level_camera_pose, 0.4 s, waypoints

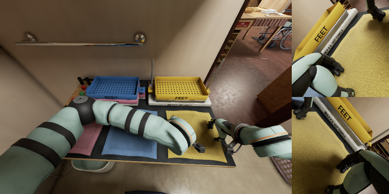R 283 453 188, 0 100 0, -6 0 100, 39, tips 12 14 104, 18 65 105, 4 65 105. L 110 454 200, 0 100 0, -22 0 -98, 40, tips 13 -13 105, 18 -66 105, 4 -65 105. Base. Head 3 32. Camera 470, -1 75 66, 100 2 0
R571613297500600500494500600039t500500500i500500500m500500500 L527614300500600500478500402040t500500500i500500500m500500500 B500500500 E500500

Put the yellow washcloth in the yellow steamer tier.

R571614297500600500494500600040t500499501m499500500 L527614300500600500478500402039 E500499
